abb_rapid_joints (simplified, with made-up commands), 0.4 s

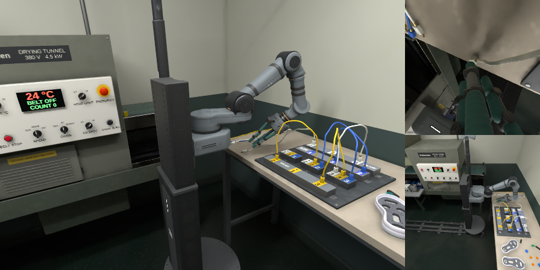R joints 22 -15 48 118 9 69 -100, 367 40 915, -56 48 -68, 52 -44 -73, 26. Torso joints 792. Base. Camera -355 -874 1385, 39 86 -34, 90 -43 -5
MoveAbsJ [22.4,-15.2,48.5,117.5,8.8,69.5,-100.4], v10, fine, tool0;
g_MoveTo 26.3;
Set_torso [792.3];
Set_base [0.0,0.0,0.0];

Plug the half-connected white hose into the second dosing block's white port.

MoveAbsJ [20.2,-16.3,52.7,123.0,17.6,58.9,-102.5], v150, fine, tool0;
Set_base [0.1,0.0,0.0];
